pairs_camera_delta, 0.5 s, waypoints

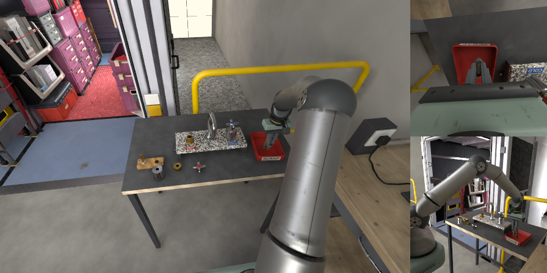R 301 22 893, 0 72 70, -99 9 -10, 10. Base. Head -8 44. Camera 736, 0 -72 -70

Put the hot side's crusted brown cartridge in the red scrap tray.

position x=-1 y=+32 z=+31 rotation rx=+0.1 ry=+0.0 rz=+0.0 grip=-10 | base forward=+0 left=+0 turn_left=+0.0
